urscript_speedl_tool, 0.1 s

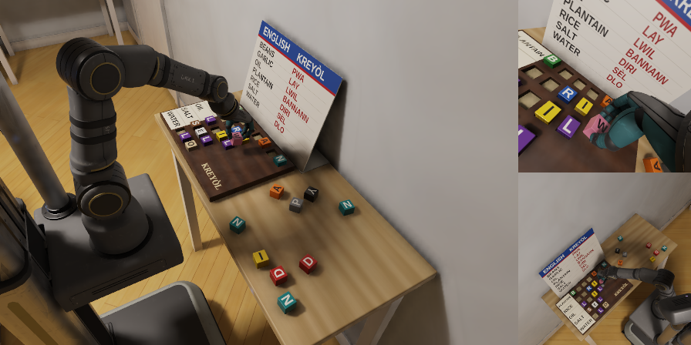R -66 668 850, -22 97 7, 90 17 41, 26, tips 12 20 104, 18 59 105, 4 59 105. Base. Camera 755, 0 69 72, 100 0 0

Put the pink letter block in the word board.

speedl(in_tool([0.225, -0.025, 0.055, 0.08, 0.06, -0.15]), a=5)
rq_move(220)
set_thumb([0.000, 0.000, 0.000])
set_index([0.000, 0.000, 0.000])
set_middle([0.000, 0.000, 0.000])
set_base([0.000, 0.000, 0.00])
